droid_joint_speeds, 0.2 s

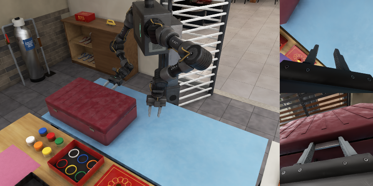R joints 32 18 -120 94 63 -20 34, 393 34 141, 72 66 -20, 68 -74 0, 70. L joints 73 106 -127 140 -36 -44 2, 158 501 211, 17 14 -98, -97 19 -14, 45. Torso joints 937. Base. Camera 445 1483 1104, -17 -80 -58, -97 22 -3

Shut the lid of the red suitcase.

[-0.01, -0.02, -0.02, -0.08, 0.00, 0.02, 0.06, 0.42, 0.00, 0.00, 0.00, 0.00, 0.00, -0.01, 0.00, 0.59, 0.000, 0.000, 0.000, 0.00]
